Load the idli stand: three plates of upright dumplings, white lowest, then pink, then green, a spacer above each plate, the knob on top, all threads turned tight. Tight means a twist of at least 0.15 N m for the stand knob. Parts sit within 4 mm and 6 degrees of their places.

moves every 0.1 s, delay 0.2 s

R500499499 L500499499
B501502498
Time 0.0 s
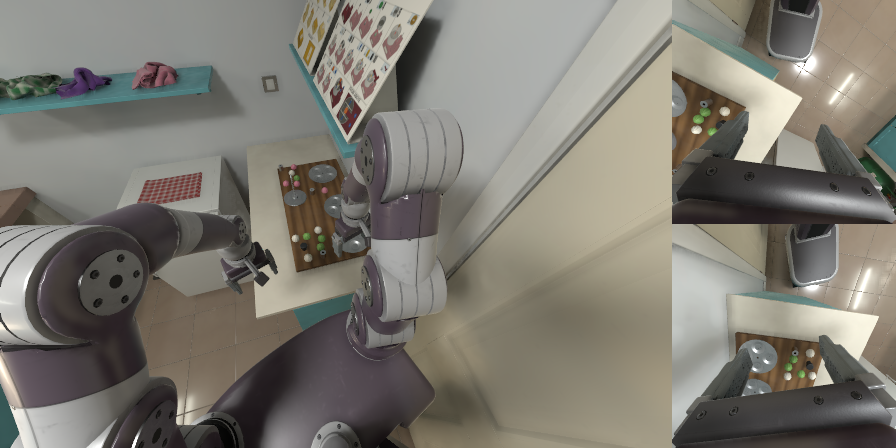C552 R513650342500600499418500443094e520537299 L446650315500600501418501443094e445544266 E466552

B502506492
L499500498 B504512484
B506518476
B508525469
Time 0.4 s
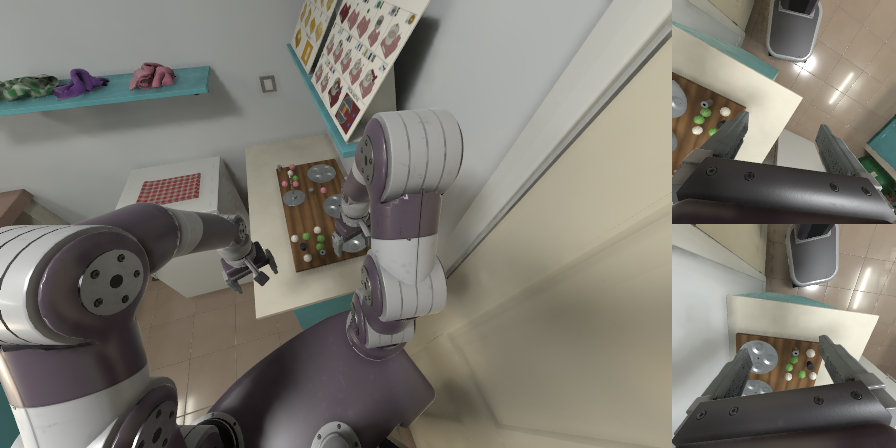C552 R512650342500600499418499443094e519537299 L445650315500600500418500443094e444544266 E466552

B511530461
R498499498 B513536453
B515541446
B517545441
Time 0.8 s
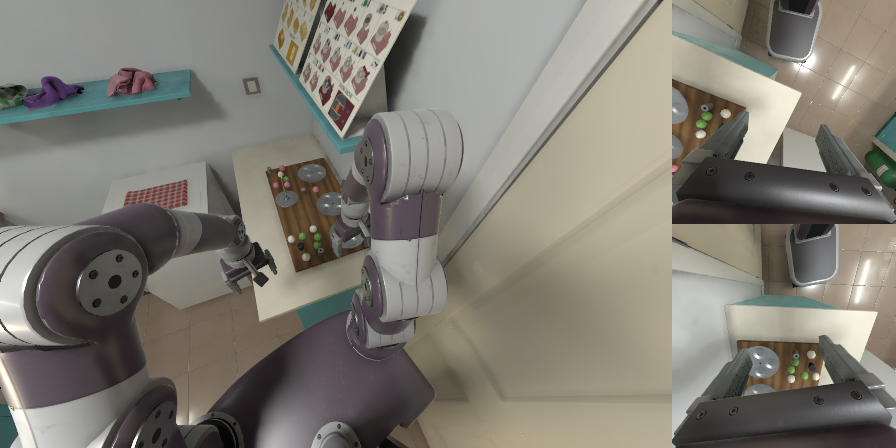C552 R512650342500600499418499443094e519537299 L445650315500600500418500443094e444544266 E466552

B519549435
B521553430
B522556425
B524559421
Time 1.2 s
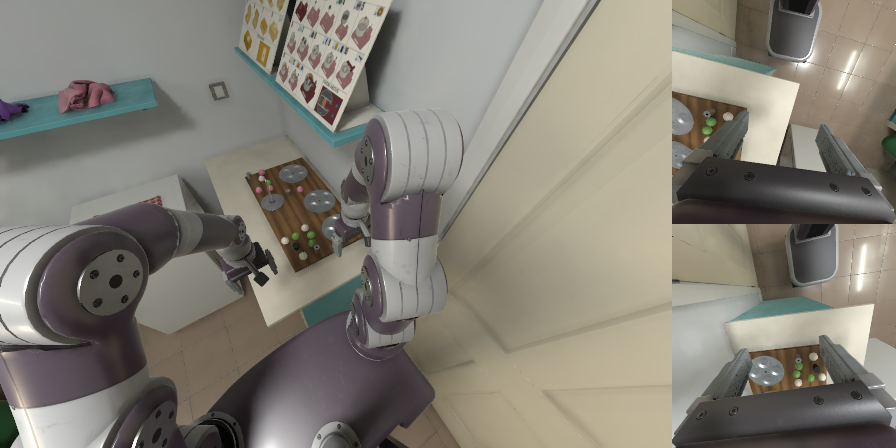C552 R513650342500600499418499443094e519537299 L446650315500600500418500443094e444544266 E466552

B525562419
B526563417
B526564415
B526565413
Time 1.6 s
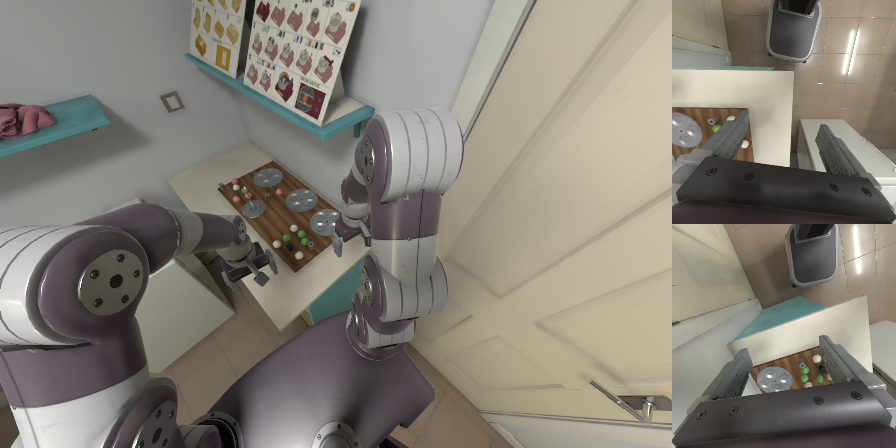C552 R513650342500600499418499443094e519538300 L446650315500600500418500443094e445544267 E466552

B526565414
B527565414
B526562417
B524560419
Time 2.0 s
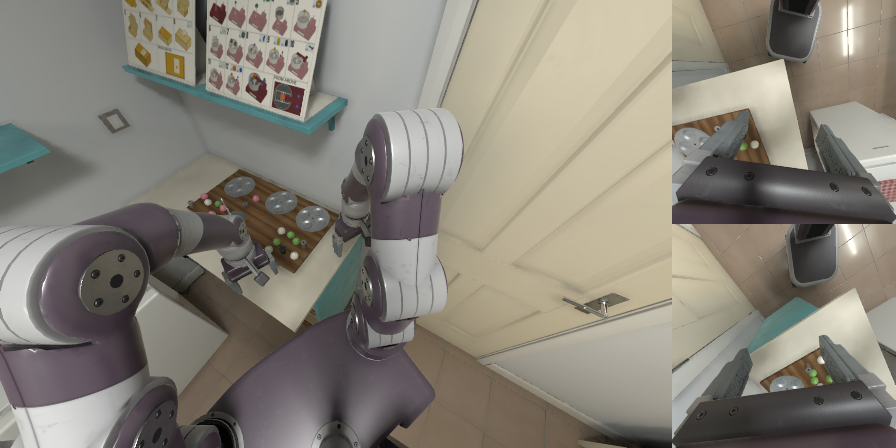C552 R513650342500600499418499443094e520538300 L446650315500600501418500443094e445544267 E466552

B523559422
B522557426
B521553430
B519548435
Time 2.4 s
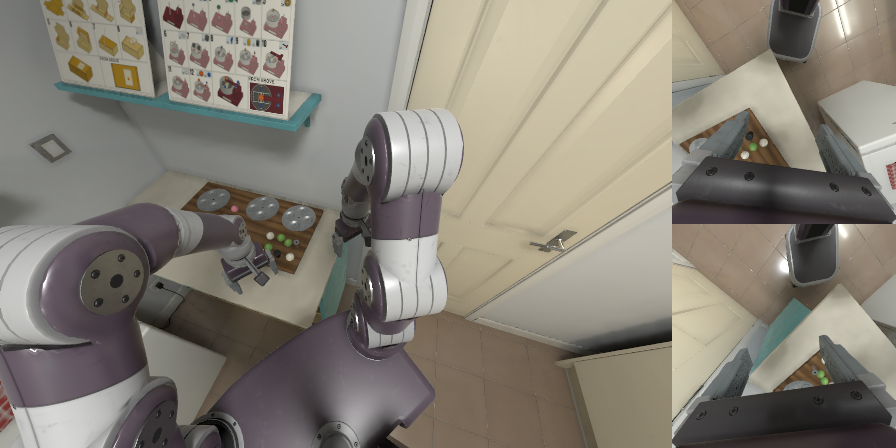C552 R513650342500600499418499443094e520537300 L446650315500600500418500443094e445544267 E466552

B517544441
B515541447
B513535454
B511529462
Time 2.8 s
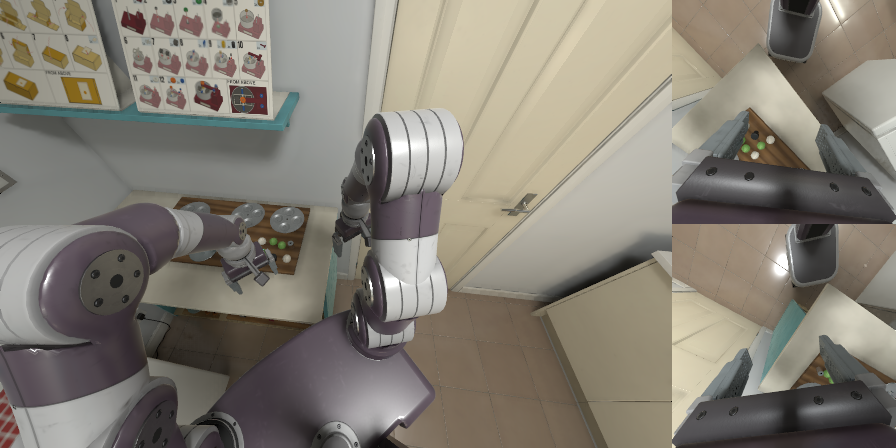C552 R513650342500600499418500443094e520538300 L446650315500600500418501443094e446544267 E466552

B509524469
B506518476
B503512485
B502506493
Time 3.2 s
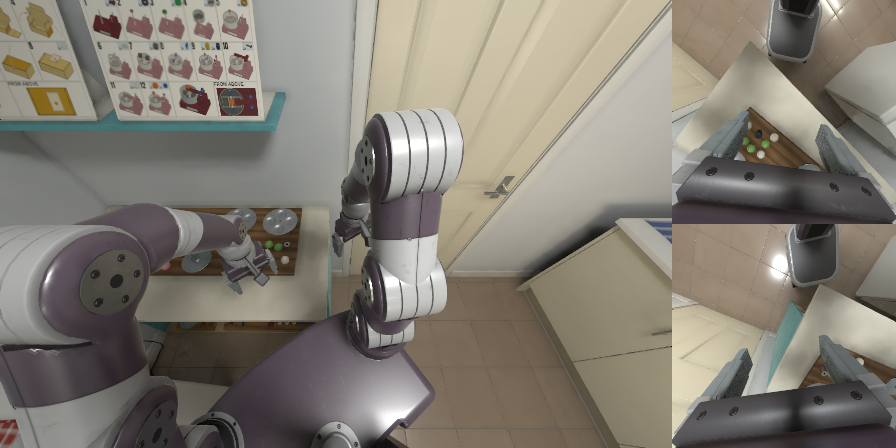C552 R513650342500600499418500443094e521538300 L446650315501600500418501443094e446544267 E466552

B503505495
B508510489
B515520480
B522529471
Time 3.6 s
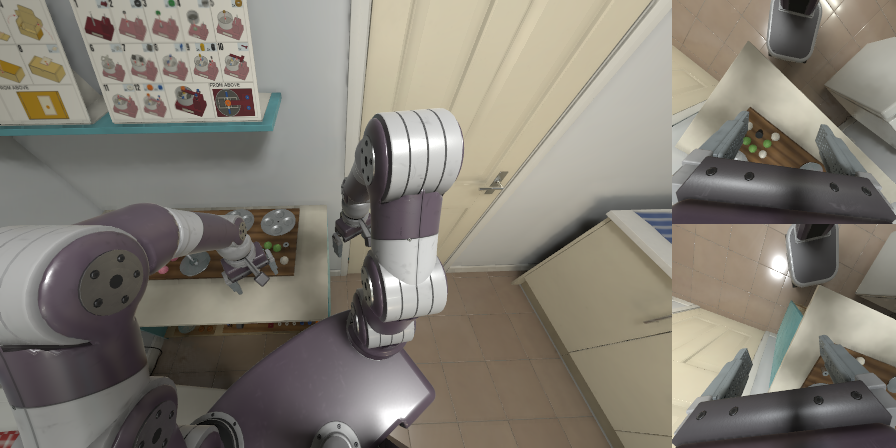C552 R512650342500600499418499443094e518537300 L445650315500600500418500443094e443544266 E466552

B528537464
B533543458
B537548452
B540552447
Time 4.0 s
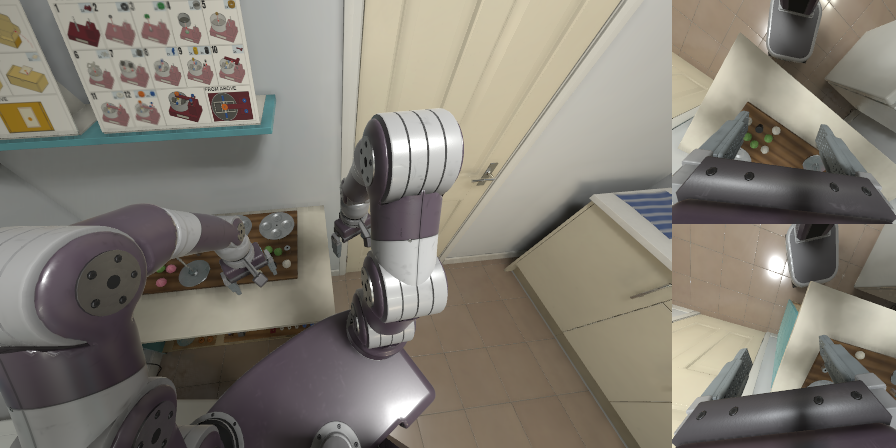C552 R512649342500600499418500443094e519537299 L445650315500600501418501443094e444544266 E466552

B542554445
B542554445
B541552447
B539550449
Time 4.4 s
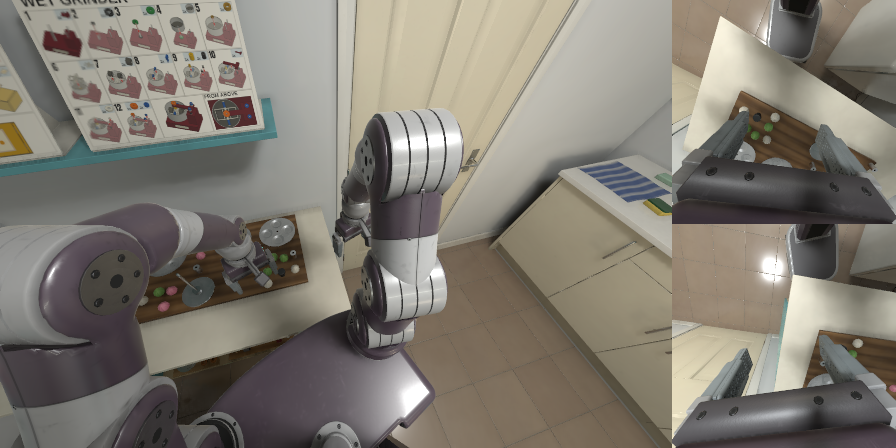C552 R513650342500600499418499443094e520538300 L446650315500600500418500443094e445544267 E466552

B536546453
B530540460
B525533468
B518525476
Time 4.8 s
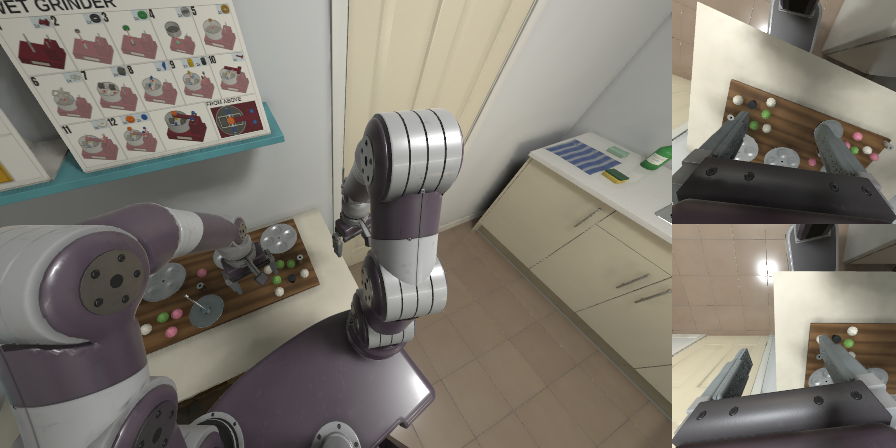C552 R513650342500600499418500443094e521538300 L446651315501600500418501443094e447544266 E466552

B511515484
B505506493
hold
hold
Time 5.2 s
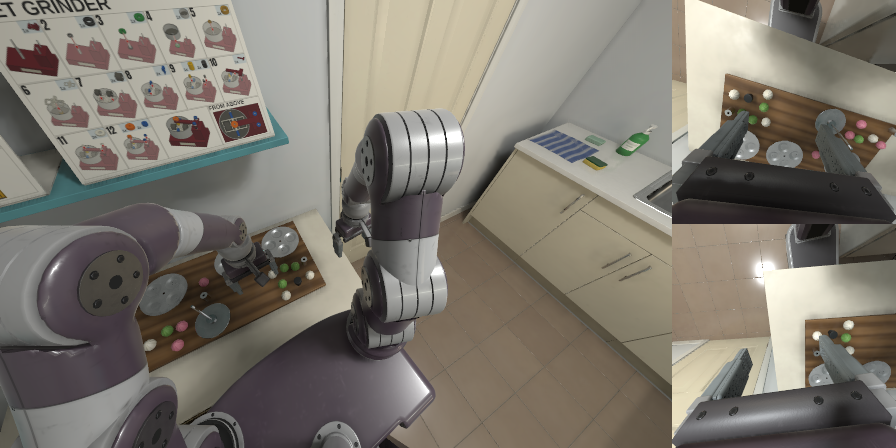C552 R514650342500600499418500443094e522537299 L447651315501600500418501443094e447544266 E466552

hold
hold
hold
hold
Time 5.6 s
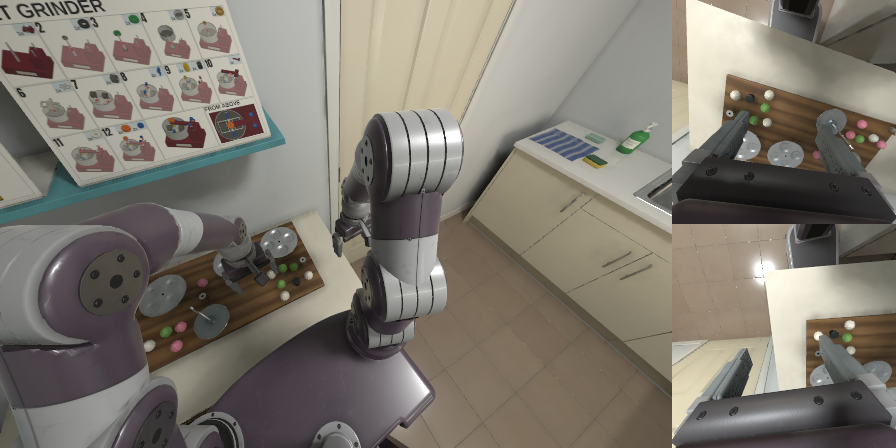C552 R513650342500600499418499443094e519538299 L446650315500600500418500443094e444544266 E466552

hold
hold
E502500
E517502
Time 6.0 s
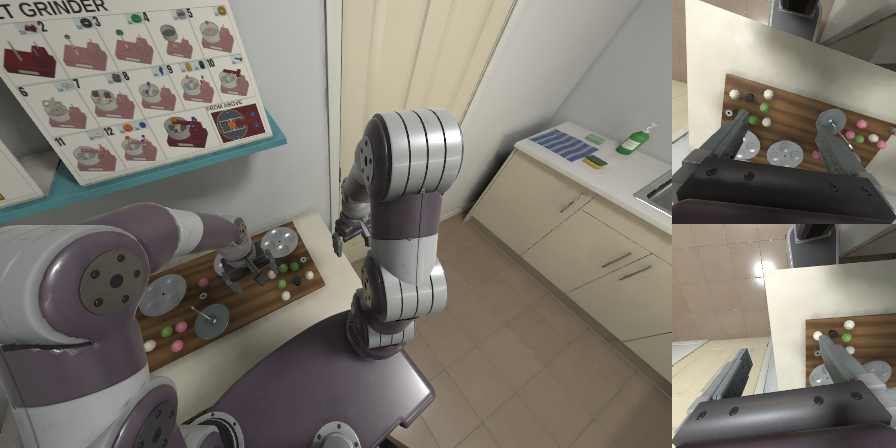C552 R513650342500600499418499443094e520537299 L446650315500600500418501443094e445544266 E466552

E546505
E581509
E612512
E632514
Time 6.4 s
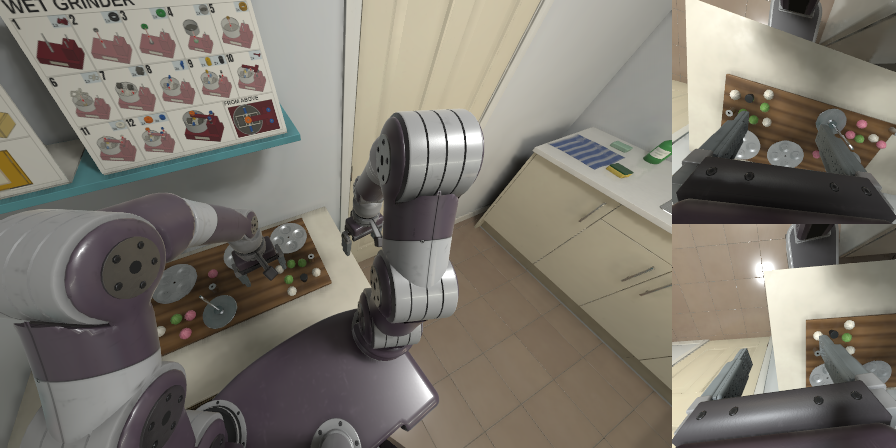C553 R529649339500600499410499456094e530537296 L459650322500600500410501456094e451544274 E474553

E636514
E624513
E597510
E560506
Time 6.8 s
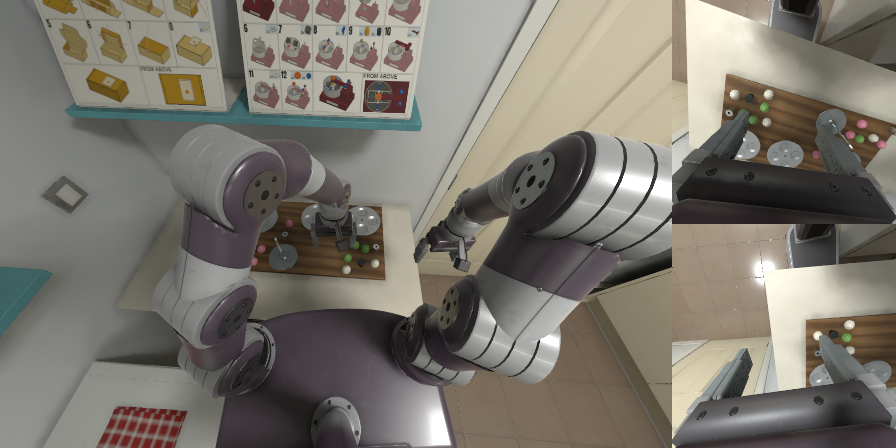C557 R582648309499600499400499509094e560536272 L514649331501600500400501509094e482542295 E506556

hold
hold
hold
hold
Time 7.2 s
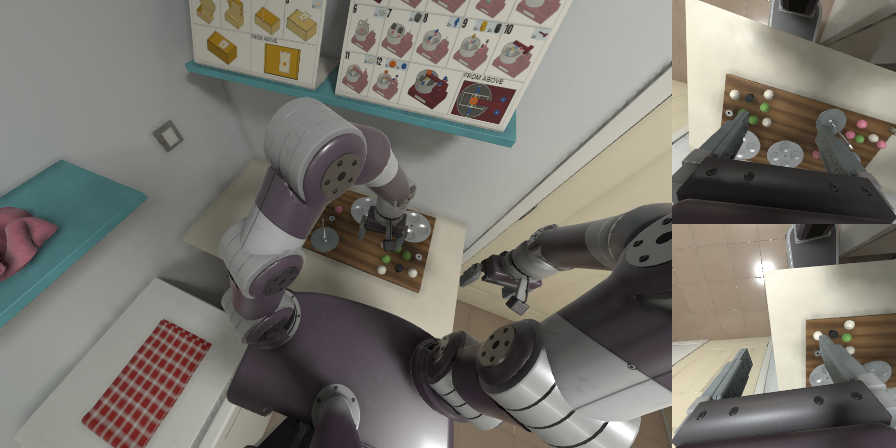C558 R597648291499600499404499530094e568536259 L534649327501600500404501529094e495542297 E517557

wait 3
R499503499e500504500 L499503499e500504500
R499509499e500510500 L499510499e500510500
R499517499e500517500 L499517500e500518500
R499522500e501522501 L499522500e501522501
